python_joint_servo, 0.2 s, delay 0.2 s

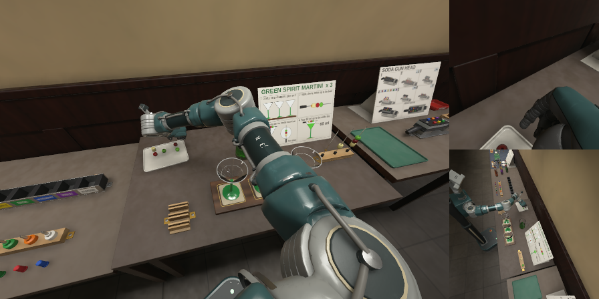R joints 91 25 -114 66 56 -78 147, 729 -219 905, 42 4 -91, 8 -100 -1, 18, tips 15 24 124, 15 70 126, 7 43 74, -10 41 66, -22 40 59. Torso joints 694. Base. Head -38 46. Camera 119 -53 1416, 55 -43 -72, -61 -79 0
arm.servo_j([1.589, 0.442, -1.995, 1.159, 0.982, -1.357, 2.558])
arm.gripper.move(0.018)
arm.move_thumb(0.015, 0.024, 0.124)
arm.move_index(0.015, 0.070, 0.126)
arm.move_middle(0.007, 0.043, 0.074)
arm.move_ring(-0.010, 0.041, 0.066)
arm.move_little(-0.022, 0.040, 0.059)
torso.move(0.694)
base.move(0.000, 0.000, 0.000)
head.move(-0.659, 0.798)

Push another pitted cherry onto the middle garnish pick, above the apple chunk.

arm.servo_j([1.486, 0.359, -2.008, 0.984, 0.965, -1.264, 2.547])
arm.move_middle(0.007, 0.043, 0.073)
torso.move(0.697)
head.move(-0.656, 0.799)
